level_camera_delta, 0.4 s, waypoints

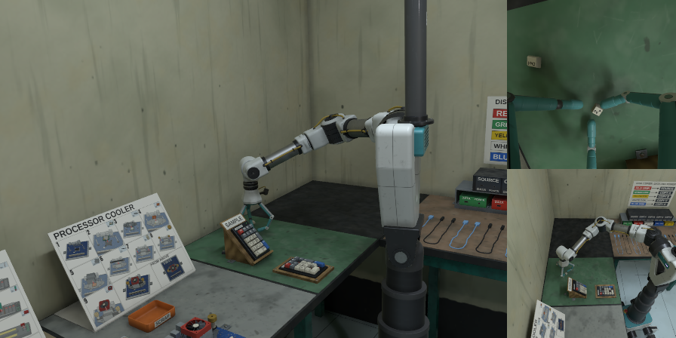R -42 732 1814, 0 100 0, 22 0 -98, 33, tips 0 -23 168, 20 12 167, -20 12 167. Base. Camera 724, -1 24 97, 100 6 0

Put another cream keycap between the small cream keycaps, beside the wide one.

R500506500500499500487t500508500i494497500m506497500 B500500500
